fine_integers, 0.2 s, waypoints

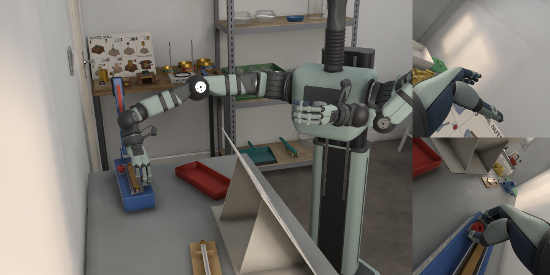R 598 -412 73, 0 0 -100, 56 83 0, 15, tips 22 22 104, 19 51 104, 4 49 102, -8 36 47. L 484 49 356, 37 -91 17, -91 -39 -10, 81, tips 13 10 103, 18 -89 104, 3 -89 105, -11 -90 102. Base. Camera 1606 510 755, -77 -52 -37, -54 84 -4
59819,-41204,7344,9174,30010,-2,1480,2156,2227,10395,1919,5066,10377,450,4869,10221,-841,3622,4692,48351,4876,35630,13031,-9809,16659,8060,1260,1027,10332,1775,-8899,10427,332,-8948,10526,-1056,-9013,10209,0,0,0

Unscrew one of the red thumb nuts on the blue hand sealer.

60312,-41147,8064,9263,29938,23,273,1449,3429,10098,1900,4753,10266,554,4912,10265,-839,3626,4684,48511,4844,35553,13032,-9801,16656,8060,1260,1026,10333,1776,-8897,10428,332,-8946,10526,-1057,-9014,10208,34,-12,7
